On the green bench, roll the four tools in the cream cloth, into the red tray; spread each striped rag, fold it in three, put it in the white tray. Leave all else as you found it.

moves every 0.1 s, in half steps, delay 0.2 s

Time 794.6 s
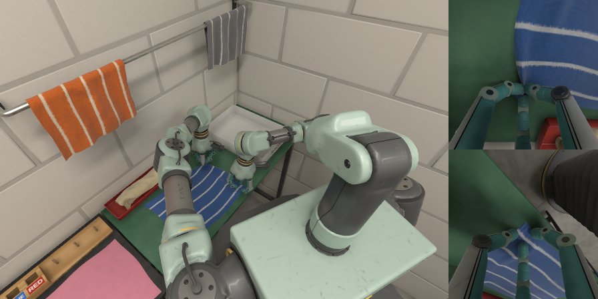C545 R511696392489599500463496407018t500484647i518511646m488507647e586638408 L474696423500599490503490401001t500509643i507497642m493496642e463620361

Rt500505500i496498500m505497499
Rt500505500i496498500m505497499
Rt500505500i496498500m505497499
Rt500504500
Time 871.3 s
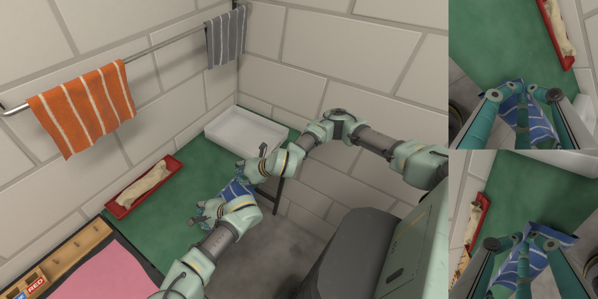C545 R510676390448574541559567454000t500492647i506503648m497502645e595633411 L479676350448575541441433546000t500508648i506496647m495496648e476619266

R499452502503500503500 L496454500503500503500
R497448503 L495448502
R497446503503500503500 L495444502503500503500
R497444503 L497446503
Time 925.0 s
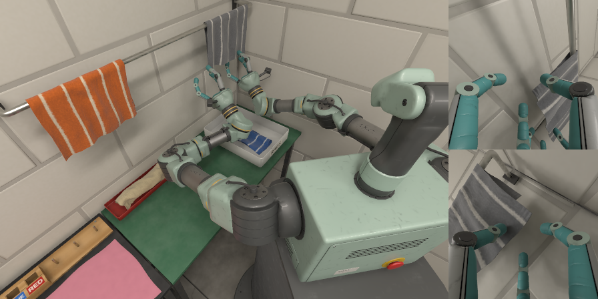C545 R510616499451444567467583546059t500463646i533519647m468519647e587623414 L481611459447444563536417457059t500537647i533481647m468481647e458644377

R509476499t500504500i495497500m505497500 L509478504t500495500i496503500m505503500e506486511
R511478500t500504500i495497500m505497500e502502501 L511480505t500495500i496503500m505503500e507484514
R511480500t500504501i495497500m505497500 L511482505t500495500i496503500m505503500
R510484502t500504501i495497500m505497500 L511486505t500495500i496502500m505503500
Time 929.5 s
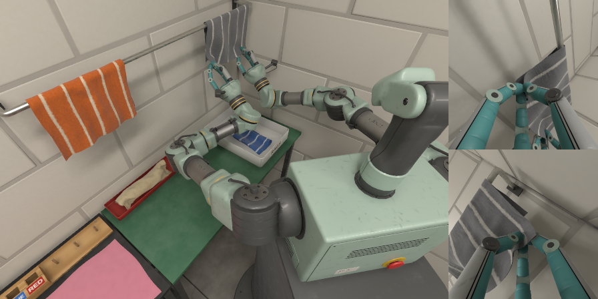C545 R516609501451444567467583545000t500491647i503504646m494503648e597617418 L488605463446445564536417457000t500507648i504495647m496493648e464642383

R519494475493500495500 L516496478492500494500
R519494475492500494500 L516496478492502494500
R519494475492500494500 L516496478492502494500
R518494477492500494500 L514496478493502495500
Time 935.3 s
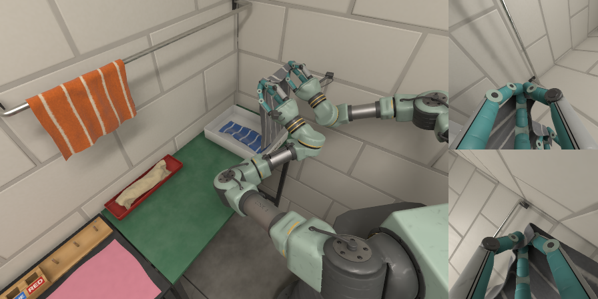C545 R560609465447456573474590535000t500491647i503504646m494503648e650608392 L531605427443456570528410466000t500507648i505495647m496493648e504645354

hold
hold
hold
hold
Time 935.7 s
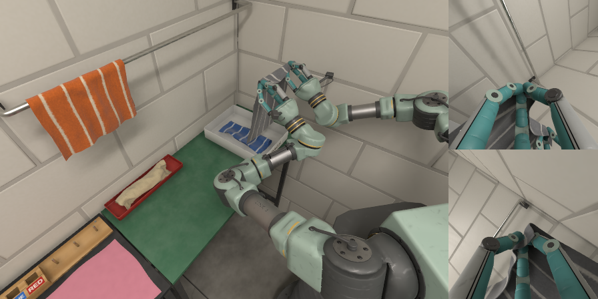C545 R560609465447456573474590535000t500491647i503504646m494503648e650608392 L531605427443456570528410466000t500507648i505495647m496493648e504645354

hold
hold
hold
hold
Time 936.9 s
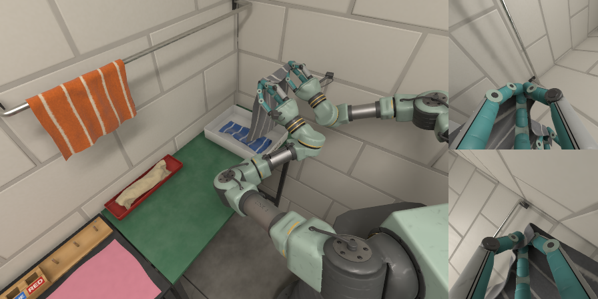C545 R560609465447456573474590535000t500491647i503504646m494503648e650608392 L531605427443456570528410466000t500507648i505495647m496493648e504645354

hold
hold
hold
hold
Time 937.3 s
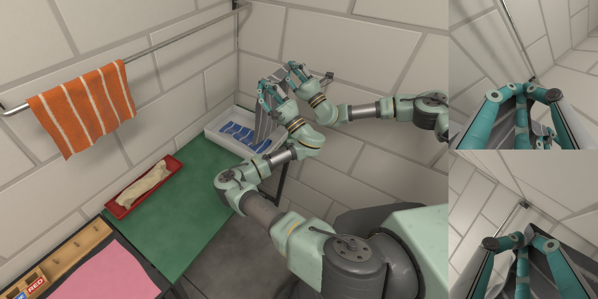C545 R560609465447456573474590535000t500491647i503504646m494503648e650608392 L531605427443456570528410466000t500507648i505495647m496493648e504645354

hold
B500500503
B500500511
R502496496 L502496496 B500500522
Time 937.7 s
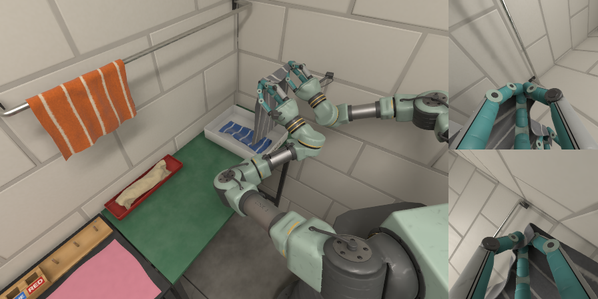C545 R560609465447456573474590535000t500491647i503504646m494503648e650608393 L531605427443456570528410466000t500507648i505495647m496493648e504645353

B500500535
B500500546
R500496496 B500501556
B500501565
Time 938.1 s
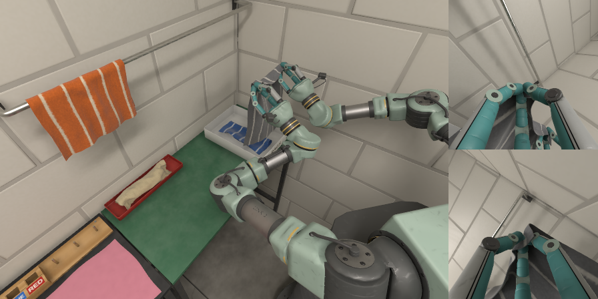C545 R543609460441456567471590533000t500491647i503504646m494503648e639607396 L518605419437456564531410469000t500507648i505495647m496493648e498645343

B499501572
B499500577
B500500580
B500500582
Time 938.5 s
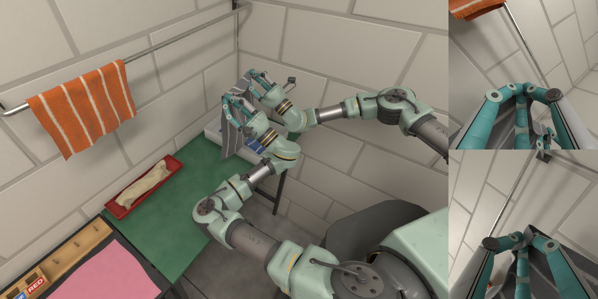C545 R513609446430456556466590527000t500491647i503504646m494503648e616607400 L495605401427456552536410475000t500507648i505495647m496493648e487645320

B500501581
B499501578
B500501573
B500500567
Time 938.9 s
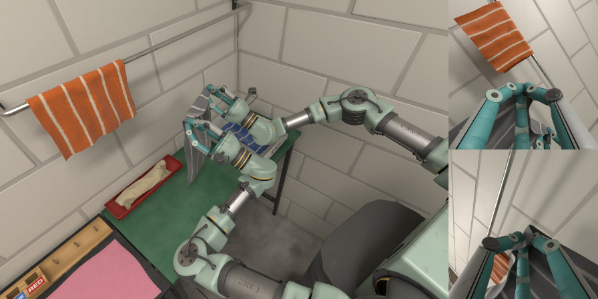C545 R478608419419456538460590518000t500491647i503504646m494503648e588607398 L471605371417456534541410484000t500507648i505495647m496493648e482645290

B500500559
B499500550
B500501539
B500501527
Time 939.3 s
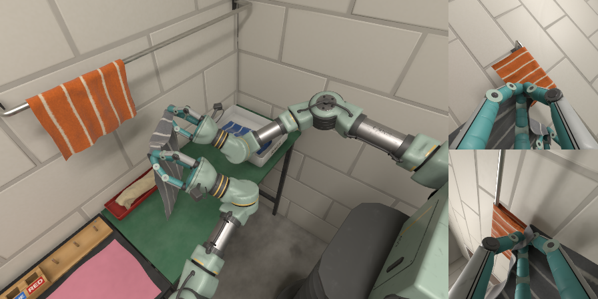C545 R453608389413456521457590510000t500491647i503504646m494503647e569607393 L455605341412456516543410493000t500507648i505495647m496493648e483645268

B500500515
hold
hold
hold
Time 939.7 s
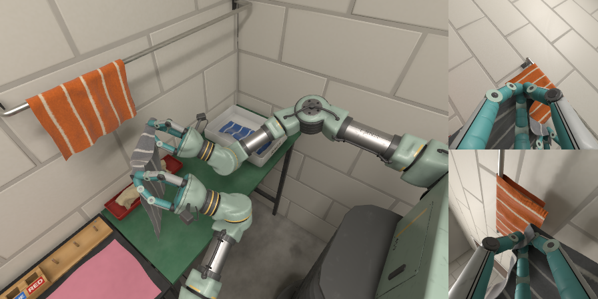C545 R447609380412456516457590508000t500491647i503504646m494503647e563608390 L452605332411456511544410495000t500507648i505495647m496493648e484645261

hold
hold
hold
hold
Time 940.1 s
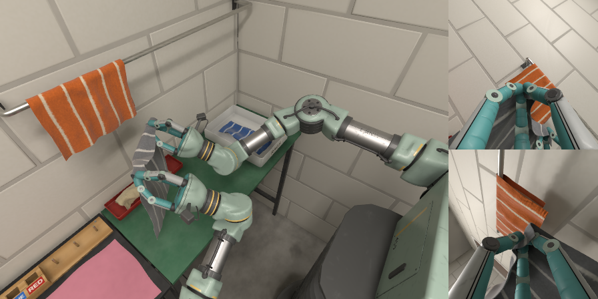C545 R447608381412456516457590508000t500491647i503504646m494503647e563607390 L453605333411456511544410495000t500507648i505495647m496493648e484645261

hold
hold
hold
hold
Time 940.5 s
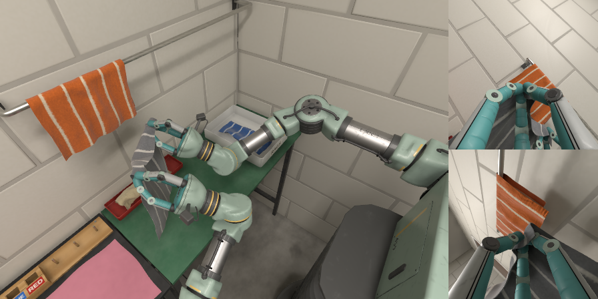C545 R447608381412456516457590508000t500491647i503504646m494503647e563607390 L453605333411456511544410495000t500507648i505495647m496493648e484645261

hold
hold
hold
hold
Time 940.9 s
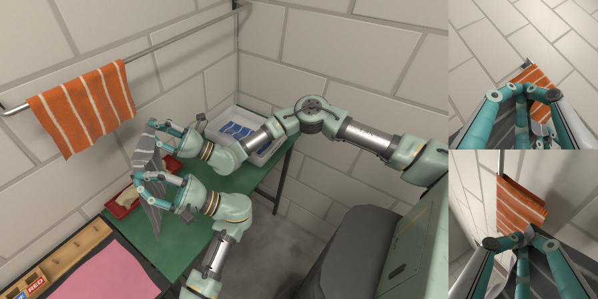C545 R447608381412456516457590508000t500491647i503504646m494503647e563607390 L453605333411456511544410495000t500507648i505495647m496493648e484645261

hold
hold
hold
hold
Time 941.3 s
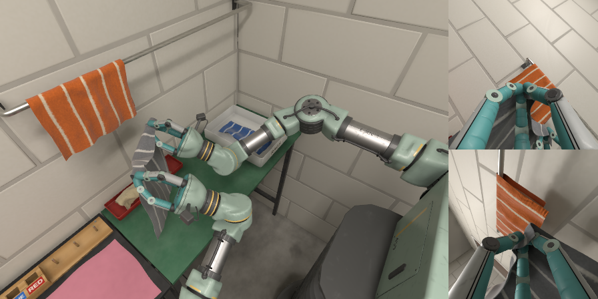C545 R447608381412456516457590508000t500491647i503504646m494503647e563607390 L453605333411456511544410495000t500507648i505495647m496493648e484645261

hold
hold
hold
hold
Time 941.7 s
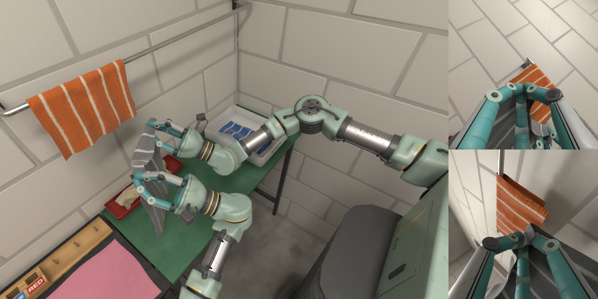C545 R447608381412456516457590508000t500491647i503504646m494503647e563607390 L453605333411456511544410495000t500507648i505495647m496493648e484645261

hold
hold
hold
hold
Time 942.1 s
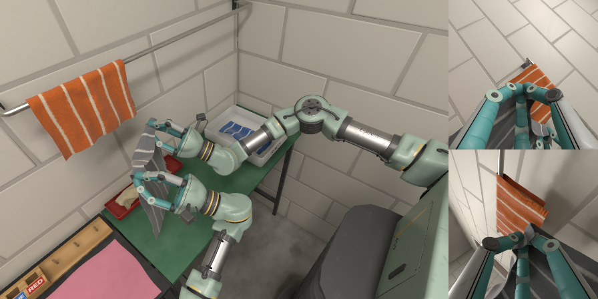C545 R447608381412456516457590508000t500491647i503504646m494503647e563607390 L453605333411456511544410495000t500507648i505495647m496493648e484645261

hold
hold
hold
hold
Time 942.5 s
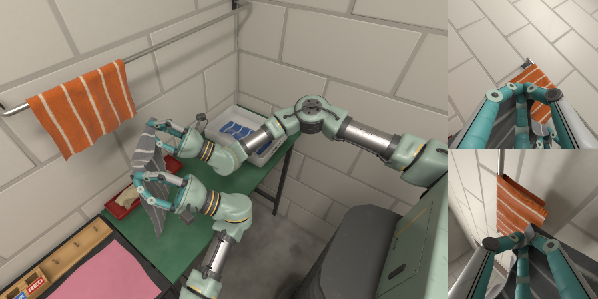C545 R447608381412456516457590508000t500491647i503504646m494503647e563607390 L453605333411456511544410495000t500507648i505495647m496493648e484645261

hold
hold
hold
hold
hold
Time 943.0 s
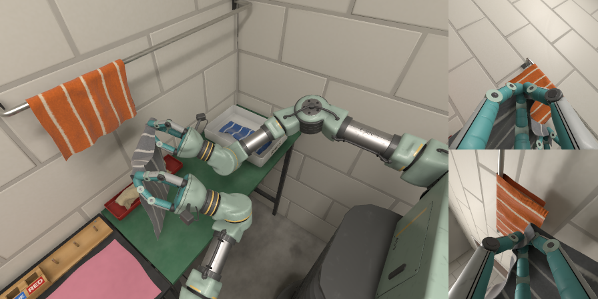C545 R447608381412456516457590508000t500491647i503504646m494503647e563607390 L453605333411456511544410495000t500507648i505495647m496493648e484645261

R506498507499502497500 L502498505499502497500
R510498513498504495500 L500498511498504495500
R514498523496506490500 L496500520496506490500
R515498530493508486500 L491502527495510487500
R519500538492510484500 L488502534493512482500
R519502543491510481500 L486502538491512479500
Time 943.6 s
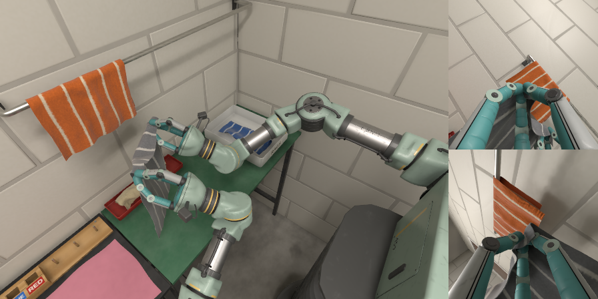C545 R449609384410461520462592507000t500491647i503504646m494503648e565605392 L451605336409461515539408495000t500507648i505495647m496493648e483644262

R521500543491512479500 L486504539491514479500
R522500546491512479500 L486504539491514479500
R521500543491512479500e518460510 L486504539491514479500
R521502543491512479500 L487504542491514479500
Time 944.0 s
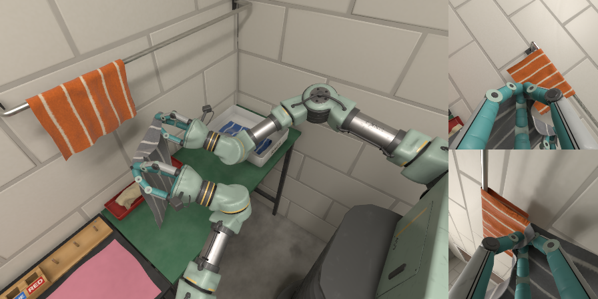C545 R451610392408473528473596504000t500491647i503504646m494503648e569600396 L448607343407473524528404497000t500507648i505495647m496493648e483642264

R520500541490512478500 L486504544491514479500
R522502542490512478500 L484504543491514479500
R522502542490512478500m539478459 L484504543491514479500
R520500539491512479500 L484502543491514479500
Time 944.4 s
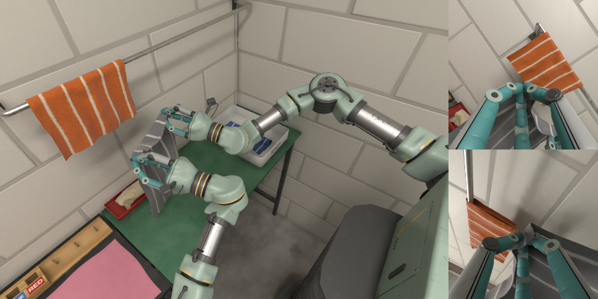C545 R454611400407487535486599500000t500491647i503504646m494503648e573593398 L445609351406486533515401501000t500507648i505495647m496493648e482638267

R520500539491512479500 L484502543491514479500
R520500539491514479500 L484502543492514477500
R520500539491514479500 L486504544492514477500
R519500536490512478500 L485504546491514479500
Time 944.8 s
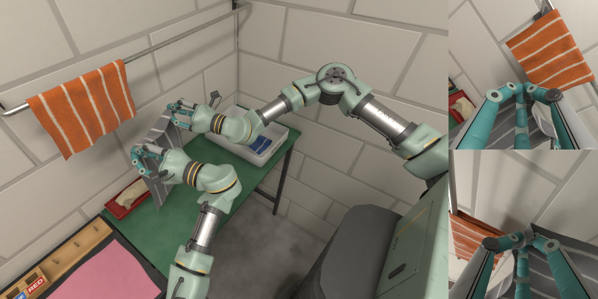C545 R458612407409500542498600496000t500491647i503504646m494503648e576586398 L442610359409500540503400505000t500507648i505496647m496493648e482633270

R519500538489512480500 L485504546491514479500i463519462m536527459
R519500536489512480500e506480496 L482502547491514479500i461515463m527526465
R519502536491512479500e503486497 L484504548491514479500t500482485i469501475m513523478
R519500536491512479500e503492499 L484502548491514479500t500488490i475498481m506522485
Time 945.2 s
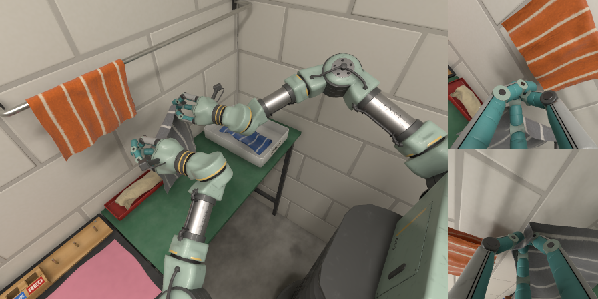C545 R461613414414513548509599489000t500491647i503504646m494503648e577580397 L439612367413513547491401511020t500488637i497518635m524495631e482627274

R518500536491512479500e501494498 L484504548491514479500i474499480m506523485
R518502534491512479500e498500499 L484504548491514479500t500520512i505480510m471504516
R517500531491512479500e495500496 L485504546493512480500i504480509
R517502527493512482500e493502495 L487502542493510482500
